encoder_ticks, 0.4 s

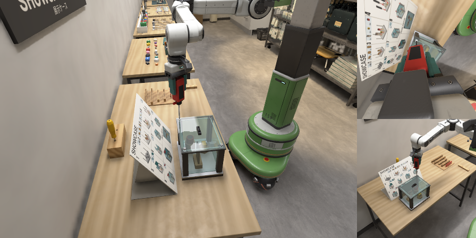R joints 26 93 -98 102 91 -82 153, 861 160 342, 0 -1 -100, -97 -22 0, 46. Torso joints 593. Base. Camera 1189 867 768, -33 -73 -60, -90 44 -4
2341,3110,938,3204,3089,1110,3784,46,593,0,0,2048

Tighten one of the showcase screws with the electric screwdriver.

2345,3119,953,3210,3099,1099,3788,36,593,0,0,2048
